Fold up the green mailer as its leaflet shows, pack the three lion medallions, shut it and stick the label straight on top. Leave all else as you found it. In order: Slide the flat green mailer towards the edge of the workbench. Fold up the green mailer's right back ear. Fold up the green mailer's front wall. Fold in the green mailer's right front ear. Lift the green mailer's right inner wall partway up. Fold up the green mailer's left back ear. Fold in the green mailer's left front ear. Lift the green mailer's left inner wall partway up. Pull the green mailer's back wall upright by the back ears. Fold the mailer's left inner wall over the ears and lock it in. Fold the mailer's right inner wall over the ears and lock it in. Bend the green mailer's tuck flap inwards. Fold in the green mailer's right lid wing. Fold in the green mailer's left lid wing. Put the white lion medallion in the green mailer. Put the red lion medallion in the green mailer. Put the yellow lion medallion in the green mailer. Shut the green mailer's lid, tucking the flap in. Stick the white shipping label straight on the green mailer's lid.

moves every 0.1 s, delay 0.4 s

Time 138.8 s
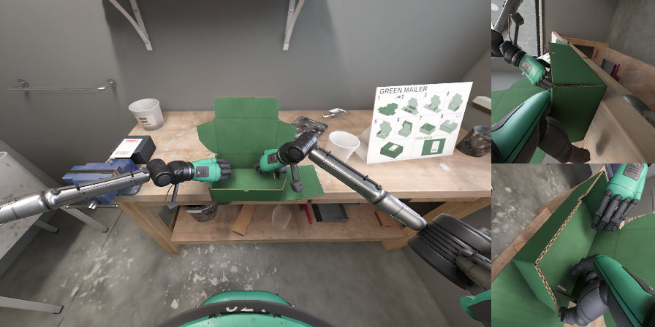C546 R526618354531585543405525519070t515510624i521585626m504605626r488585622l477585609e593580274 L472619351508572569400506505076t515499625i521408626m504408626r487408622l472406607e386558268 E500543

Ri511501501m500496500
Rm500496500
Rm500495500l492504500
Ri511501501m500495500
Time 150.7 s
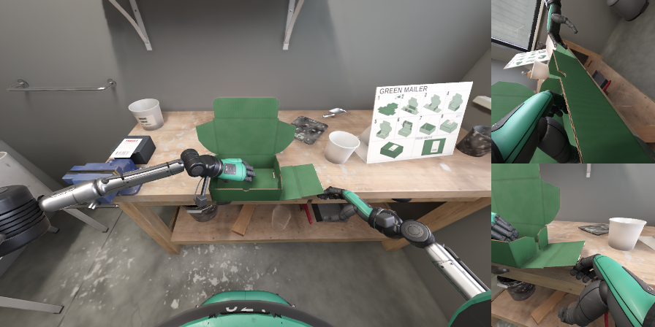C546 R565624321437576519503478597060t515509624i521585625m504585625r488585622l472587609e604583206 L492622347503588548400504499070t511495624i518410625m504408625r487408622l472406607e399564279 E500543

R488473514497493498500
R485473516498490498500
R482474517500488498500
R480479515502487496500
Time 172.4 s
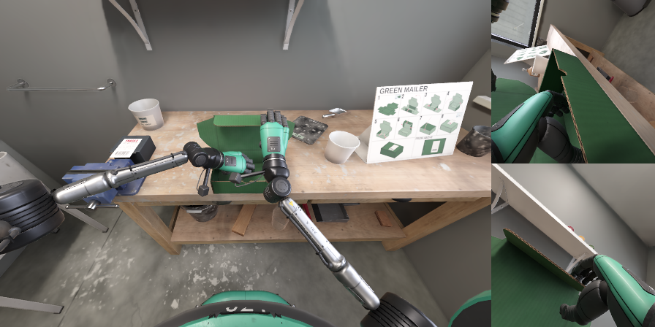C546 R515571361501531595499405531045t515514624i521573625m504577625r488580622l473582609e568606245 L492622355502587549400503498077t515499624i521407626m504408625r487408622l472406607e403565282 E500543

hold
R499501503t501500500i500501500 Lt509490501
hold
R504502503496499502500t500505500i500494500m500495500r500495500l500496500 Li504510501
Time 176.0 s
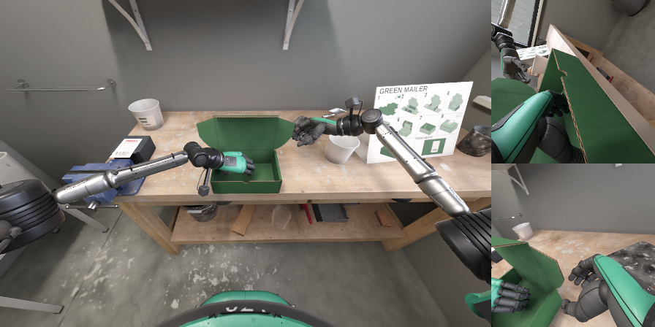C546 R545594371426565483476498597034t515522624i521571625m504571626r488572622l473574609e599573274 L492622355502587548400503498076t515499624i521408625m504408625r487408622l472406607e403565282 E500543

R491504481507508489500i500498500
R488504485508507487500i500496500
R486503489508506486500i500494500
R485502493508505485500i500494499 Li504510500
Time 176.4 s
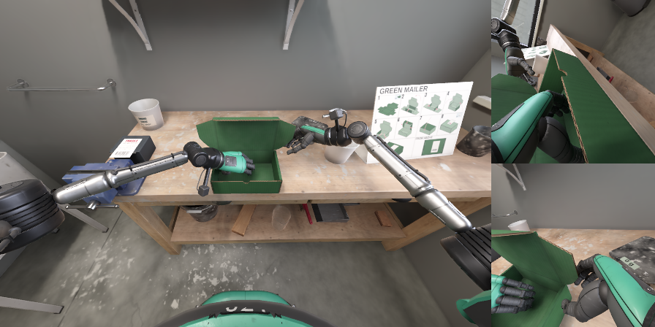C546 R537598365428568491484497599035t515522624i521573625m504571626r488572622l473574609e603576267 L492622355502587548400503498076t515498624i521408626m504408625r487408622l472406607e402565282 E500543

R485501496509505485500i500494499
R485501498510505485500i500494499 Lt507491501
R485501499511505486500i500494499 Lt507490501
R486501501512505487500i501494499
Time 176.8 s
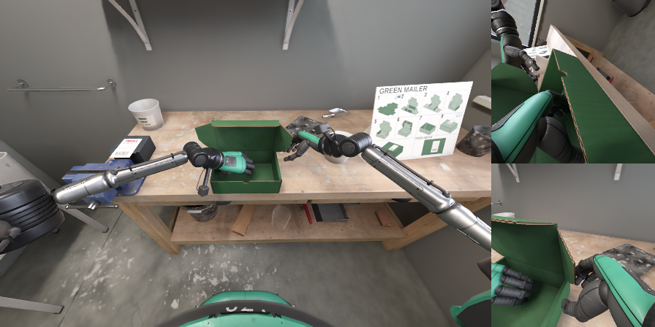C546 R534599359441580508495486599035t515522624i521574626m504571626r488572622l473574609e609574260 L492622355502587548400503498076t515499625i521408626m504408625r487408622l472406607e402565282 E500543

R487501503512504487500
R487501504513504487500e485513503 Li504510501
R487502505514505488500i501499500
R487503507514505490500
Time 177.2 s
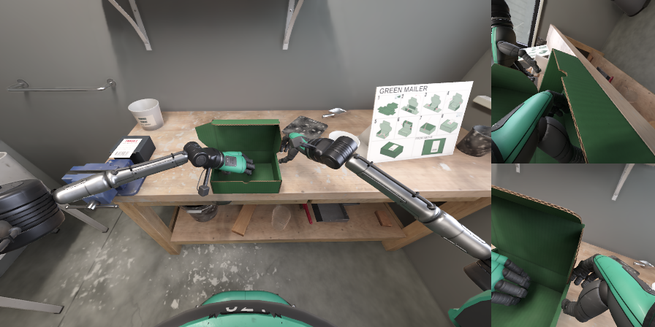C546 R530599357459588524498473596034t515522624i520572625m504571626r488572622l473574609e606578259 L492622355502587548400503498076t515499625i521408625m504408625r487408622l472406607e402565282 E500543

R488504509515505491500i501502501
R488505510515506491500i501503501 Li504510501
R489505512515506492500i501504501
R490506514514505493500i501505501
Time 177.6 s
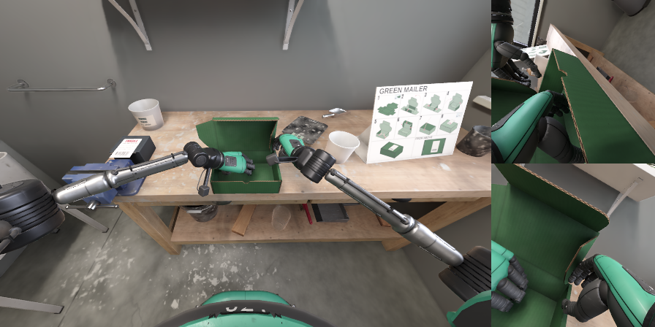C546 R525599358479586546499452588032t515522624i521567624m504571626r488572622l473574609e599585260 L492622355502587548400503498076t515499625i521408625m504408625r487408622l472406607e402565282 E500543

R492505514511504495500i501506501 Li504510501
R494505512507503497500i501506501 Lt507491500
R499503505501500500500i501506501
R504500494493498502500i500506500
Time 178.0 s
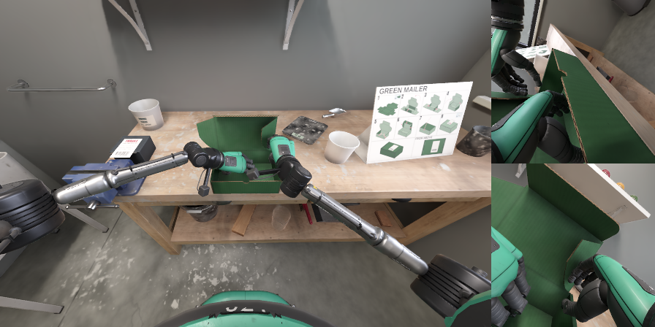C546 R521599362494575566499434575032t515522624i521567625m504571626r488572622l473574609e590592259 L492622355502587548400503498076t515498625i521408625m504408625r487408622l472406607e402565282 E500543

R510497486488495504500i500505500e524488498
R514495483485493506500e532481497 Lt506492501
R518493483485491506500
R522490484486490506500
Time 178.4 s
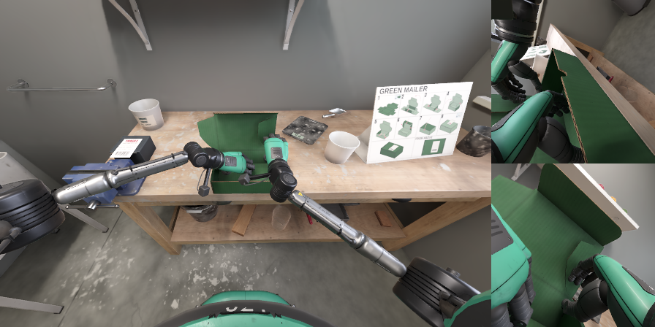C546 R519600365499567574499426567033t515522624i522570625m504571626r488572622l473574609e586595258 L492622355502587548400503498076t515498624i521407625m504408625r487408622l472406607e403565282 E500543

R526489481488489504500i500499500 L496509499
R529487474490489500500i499497500 L496492499
R523489476494492498500 L498484499
R510494486497496498500 L500487500t499503500i500501500
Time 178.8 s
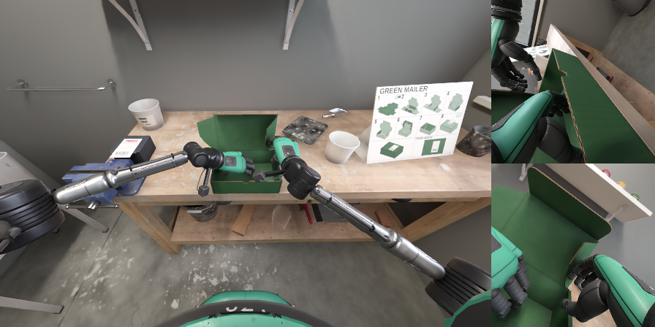C546 R524598357487580559496440580035t515522624i522574625m504571626r488572622l473574609e598588256 L492622355502587548400503498076t515498624i521408625m504408625r487408622l472406607e402565282 E500543

R502498496499499499500i500499500 Lt495507499i497493499
Lt495507499i497491499
hold
L500500500i499497500
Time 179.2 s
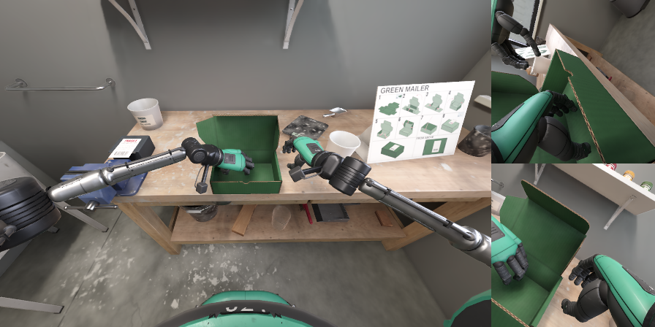C546 R534594346478586545486451586035t515522624i521573625m504571626r488572622l473574609e615571248 L491619354500588547400502498065t520492625i524416626m504408625r487408622l472406607e401563281 E500543

R500500499
R500499497
hold
hold
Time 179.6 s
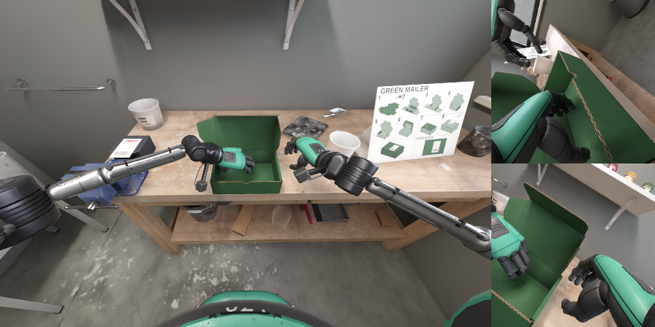C546 R535593344478587544484453587034t515522624i521571625m504571626r488572622l473574609e616570248 L491617354500588547400501498075t516498624i522409625m504408625r487408622l472406607e402562281 E500543

hold
R499501499502495495500t500497500i500503500m500503499r500503500l500503500 L499485491507496497500t500496500i500503500m500504500r500503500l500501500
R498501497504490491500t500491500i500509500m500509499r500509500l500508500 L498470481513493495500t500490500i500508500m500509500r500508500l500506502
R497500496504488489500t500486500i500514500m500514500r500513500l500514500 L496465476515492494500t500487500i500511500m500512500r500512500l500511502
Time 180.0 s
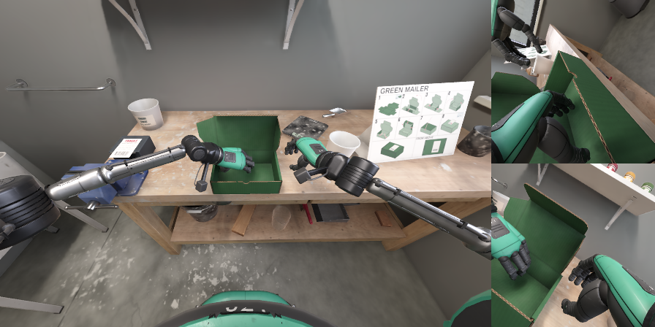C546 R535593344478587544484453587034t515522624i521571625m504571626r488572622l473574609e617569248 L491617354500588547400501498076t515498624i521408626m504408625r487408622l472406607e401562281 E500543

R496500496504489489500t500483500i500516500m500517500r500515500l500515499 L492467478513491493500t500488500i500511500m500512500r500512500l500515501
R497501497504489489500t500487500i500512500m500513500r500512500l500510498 L480474484506488492500t500489500i500511500m500512500r500512500l500512500
R497501497504488489500l500505498 L467482488500487491500t500501500i500501500m500500501r500505500l500504500
R497501498505488489500 L458487490496486490500t500494499i500503499m500501500r500504500l500503500
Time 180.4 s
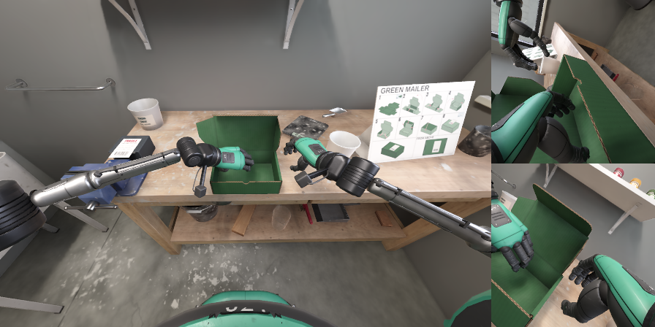C546 R535593343480587544477452585037t515521624i521573625m504573625r488574622l473576609e617568248 L491613351500585553400504494072t515496624i521409626m504410625r487409622l472407608e396562277 E500543

R497501497505488489500i500501500 L455488491494486489500t500498500i500505500m500504500r500503500l500503500
R497501497504489489500 L460490494492487488500t500497500i500505500
R497500497504489489500 L468492498491488488500t500501500i500501500m500501500
R498501497504488489500 L477495503490490488500t500492499i500503499m500501499
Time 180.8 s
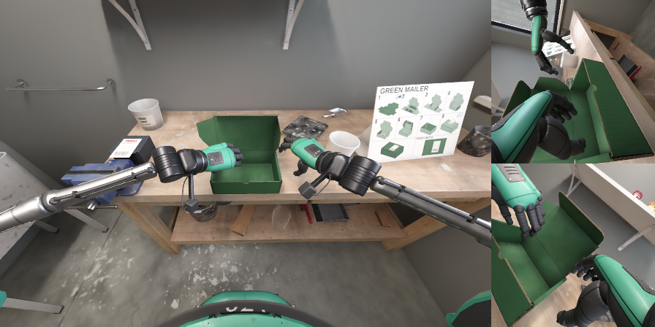C546 R534593342488587548452453574074t515502624i521591626m504592625r488592622l473592608e619564249 L482599343500577564404518477043t515482624i521423626m504425625r487425622l472423609e386562264 E500543

R498502497504488489500 L483497507489492488500t500499500i500502500m500501500
R498502498504489489500 L486497509488492487500t500497500m500502500
R497501498504489489500 L486497508488492487500t500492499i500505500m500504500
R493502498504488489500 L486497507488492487500t500501500i499500500m500500501
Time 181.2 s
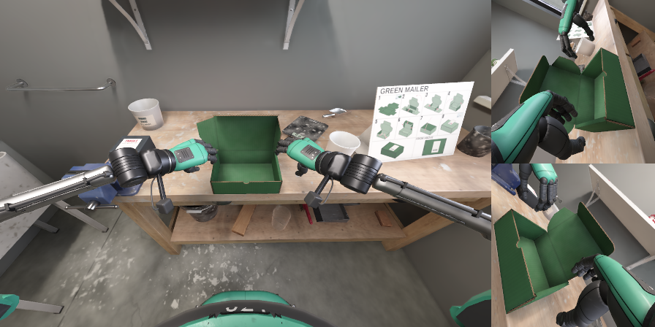C546 R533594341494585552433458561076t515501624i521592626m504593625r488592622l473591608e620560251 L465595340503584555415531457038t515480624i521427625m504428625r487428622l473426609e377554251 E500543

R488503499505488490500 L486497507488492487500i500499500m500499500
R478506502505488490500 L486497508488492487500
R469509506505488490500 L487497508489492487500t500502501
R463510508506488490500 L487497508489492487500
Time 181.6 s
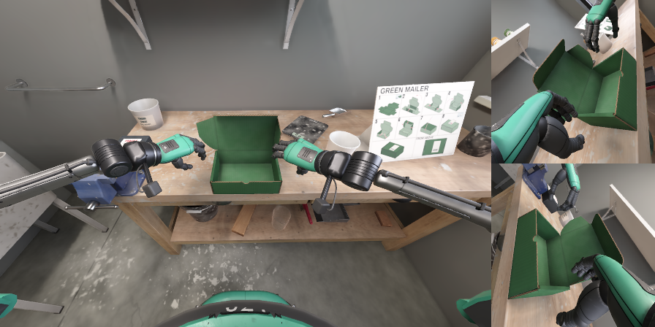C546 R532594340499582557417467545076t515501624i521592626m504593625r488592622l473591608e621557252 L459594342514590540428537441030t515475624i521430625m504430625r487428622l473426609e375550249 E500543

R462512509506488491500 L486498507488492488500
R468516510502489492500 L486497507488492487500
R477520512497490493500 L487497507488492487500
R489527515492491494500 L488497508488492487500
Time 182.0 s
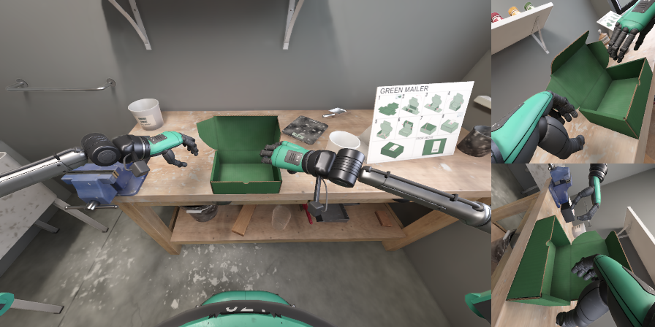C546 R523597341500578563406479527076t515501624i521592626m504593625r488592622l473591608e616561259 L453592345528592526444538426034t515477624i521429625m504429625r487428622l473426609e375548248 E500543

R497532517489493495500e485492522 L490497510488493488500
R500530516488494496500 L493498516487495488500e505505513
R501526513490495497500 L496499523486496488500
R500521508493497499500 L498499527485497489500
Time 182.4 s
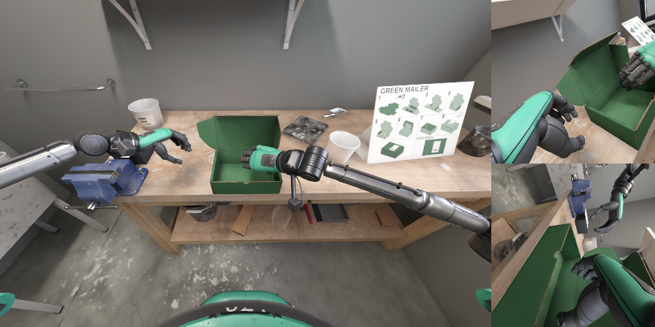C546 R509604346499576565401491510076t515501624i521592626m504593625r488592622l473591608e606566271 L448591348544589514461533414034t515477625i521429625m504429625r487428622l473426609e375548248 E500543

R500516503496499500500 L499499528485497489500
R500514500498500500500 L499499528485497489500
R501512500499501500500 L499500525486497490500
R502512501 L500500516491498494500
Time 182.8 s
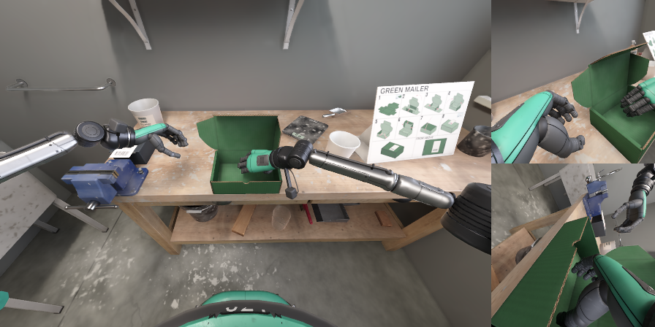C546 R508617352499585552400499501076t515501624i521592626m504593625r488592622l473591608e600564280 L445590354559581501473521406034t515477625i521429625m504429625r487428622l473426609e377551254 E500543

R502511501498500498500t501500500
Rt502500500i503501500
hold
Rt503500500
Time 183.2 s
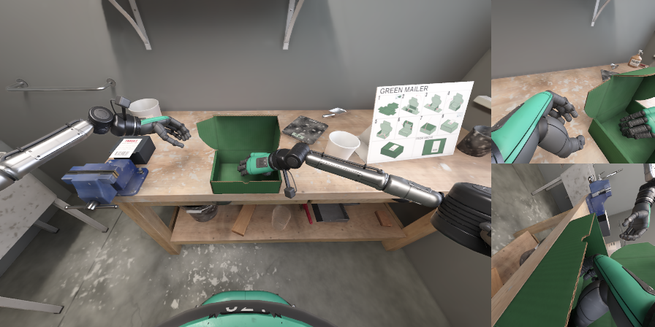C546 R508622353498587549400497500076t514501624i519592625m504593625r488592622l473591608e597565281 L445589366572568486479503402034t515477625i521429625m504429625r487428622l473426609e385557267 E500543

Ri504501500 L500501502
L499501502
Ri505501500 L499500501
Rt504500501i505501501
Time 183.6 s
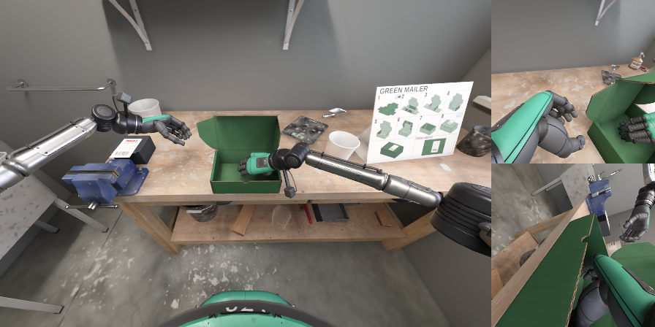C546 R508622353498587549400497500076t513501624i519592625m504593625r488592622l473591608e597565281 L445589367573567485480500402034t515477625i521429625m504429625r487428622l473426609e386557269 E500543

R502511501i505501501
Ri505501501
hold
R502513500499500498500t503500500i505501500
R502514500
R502515500
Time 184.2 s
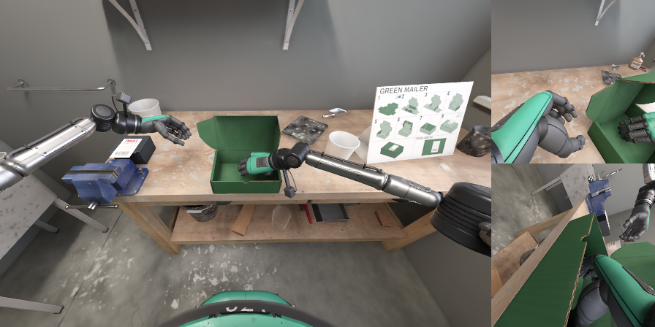C546 R508622354498587549400497500076t515501625i520592625m504593625r488592622l473591608e597565281 L445589367573567485480500402034t515477625i521429625m504429625r487428622l473426609e386557268 E500543

R502516500
R502517500t503501500
Ri506502500
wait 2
Ri506502501
